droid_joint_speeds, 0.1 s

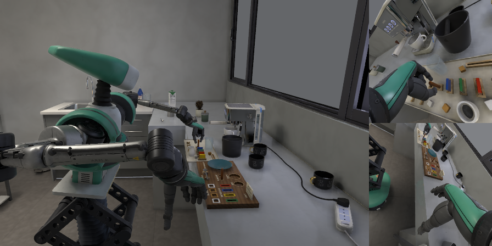R joints 70 116 -57 113 136 -74 -63, 330 -423 1041, 0 0 -100, 51 86 0, 96, tips 15 -12 123, 21 106 124, 4 106 125, -13 107 122, -28 104 102. L joints 34 93 -35 114 53 -59 65, 486 459 917, 4 2 -100, -87 -49 -4, 11, tips 15 -29 125, 15 -65 126, 7 -44 74, -10 -41 66, -21 -39 60. Torso joints 236. Base. Camera 306 -933 1395, 6 97 -25, 100 -6 1

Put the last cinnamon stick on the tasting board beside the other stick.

[0.00, 0.00, 0.00, 0.00, 0.00, 0.00, 0.00, 0.00, 0.000, 0.000, 0.000, 0.000, 0.000, 0.000, 0.000, 0.000, 0.000, 0.000, 0.000, 0.000, 0.000, 0.000, 0.000, 0.00, 0.00, 0.00, 0.00, 0.00, 0.00, 0.00, 0.99, 0.000, -0.010, 0.000, 0.005, 0.014, 0.000, 0.000, 0.000, 0.000, 0.000, 0.000, 0.000, 0.000, 0.000, 0.000, 0.000, 0.000, 0.000, 0.00]
